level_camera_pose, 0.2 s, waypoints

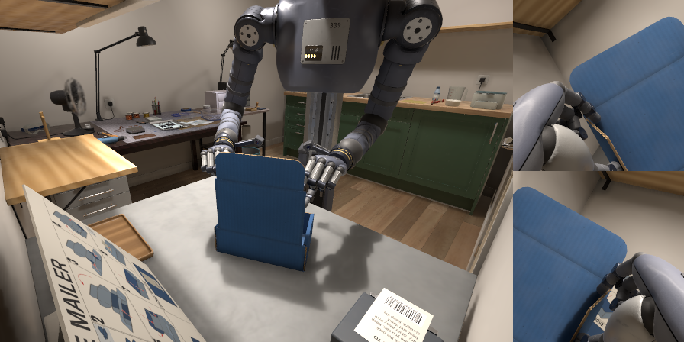R -73 265 544, 7 66 -75, -9 -74 -66, 34, tips 16 13 125, 14 81 125, 6 43 74, -10 40 66, -21 39 60. L 103 264 486, -50 66 -56, 32 75 58, 34, tips 17 -13 124, 15 -81 125, 6 -43 74, -10 -40 66, -22 -39 59. Base. Camera 440, 0 39 92, 100 0 0
R482566386507566425491426434034t500500500i500500500m500500500r500500500l500500500 L526566372450566444532575558034t500500500i500500500m500500500r500500500l500500500 B500500500

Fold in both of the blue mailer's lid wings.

R482566386506565424490425435035t501499499i499500500r500500501l501500500 L525566372450565443531575558035t501501500i500499500l501500499
